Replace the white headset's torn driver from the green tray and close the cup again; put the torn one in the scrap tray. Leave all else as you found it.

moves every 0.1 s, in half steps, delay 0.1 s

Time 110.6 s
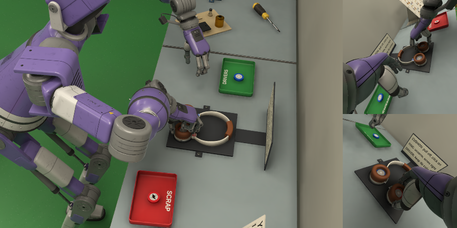C547 R521809520500600500598500518048t515514624i524577625m506577624r490543556e484734445 L530787574500600500443500582056t515489624i524418625m506418625r490460566e477731656

Rt503534492i498484497m500484496
R499502499t501512499i499494499m500494499
R499504499t500499500i500501500m501500500
Rt500499500i500501500m500501500
R499504499499498501500t500499500i500502500m500502500
Rt500498500i500502500m500502500
Rt500495499i500505500m500505500r500499502
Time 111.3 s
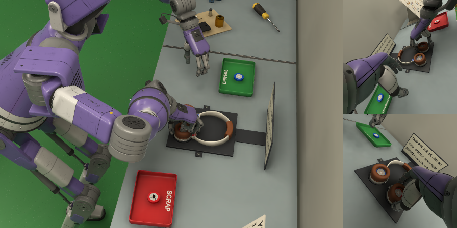C547 R521810519500600500598500519053t515511624i525580625m506580625r490543556e484734445 L530787574500600500443500582056t515489624i524418625m506418625r490460566e477731656

Rt500491499i499511500m500512500r500499505
R500498500501498501500i499511500m500516501r500499505
R500486500t500496500i499505500m500515500r500499506
R501468499500498500500t500500501i500499500m500511500r500499505
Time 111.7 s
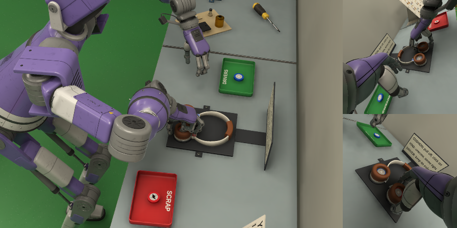C547 R521809519499600500598501519071t515504624i524590625m506590625r490542560e484733445 L530787574500600500443500582056t515489624i524418625m506418625r490460566e477731656

R500444500500490500500i500498500m500499500r500499504
R500428497500480500500m500493500
R498416479500470500500m500491500
R494418454500466500500r500500501e429446442
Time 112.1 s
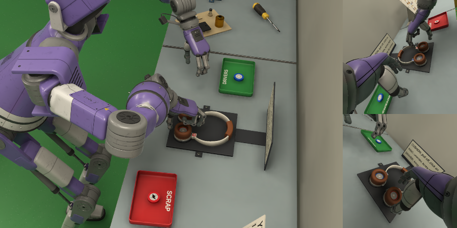C547 R521800519499600500596501526074t515503625i524590625m506595625r490540565e481726442 L530787574500600500443500582056t515489624i524418625m506418625r490460566e477731656

R489444430500468500500e413470430
R487472414500470500500e405496428
R487492414500472500500
R490498425500476500500
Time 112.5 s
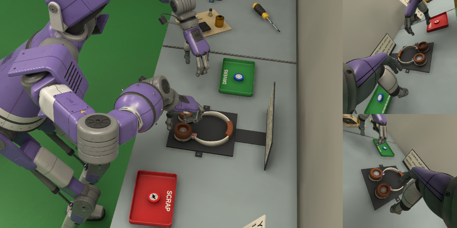C547 R519787504500600500587500549071t515504625i524589625m506590625r490540566e460720427 L530787574500600500443500582056t515489624i524418625m506418625r490460566e477731656

R492500441499484501500
R496500458499492501500
R496502477
R500502492500498500500
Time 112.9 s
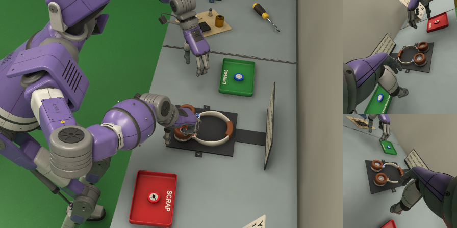C547 R517787493499600500582501558071t515504625i524589625m506590625r490540566e452721422 L530787574500600500443500582056t515489624i524418625m506418625r490460566e477731656

hold
R500500500
hold
hold
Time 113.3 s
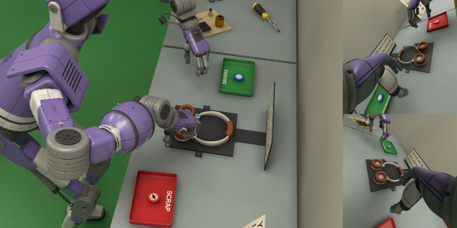C547 R517787493499600500581501558071t515504625i524589625m506590625r490540566e451721422 L530787574500600500443500582056t515489624i524418625m506418625r490460566e477731656

hold
hold
hold
hold
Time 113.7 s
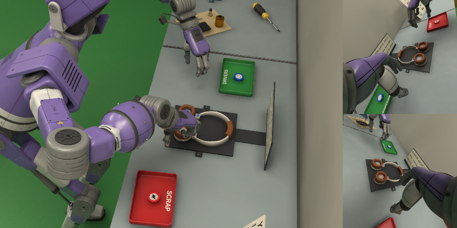C547 R517787493499600500581501558071t515504625i524589625m506590625r490540566e451721422 L530787574500600500443500582056t515489624i524418625m506418625r490460566e477731656

hold
hold
hold
hold
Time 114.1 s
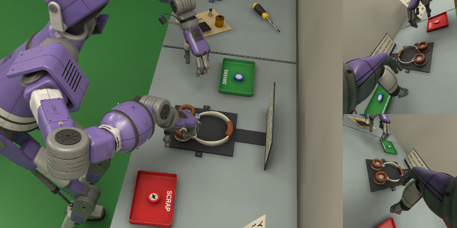C547 R517787493499600500581501558071t515504625i524589625m506590625r490540566e451721422 L530787574500600500443500582056t515489624i524418625m506418625r490460566e477731656

done
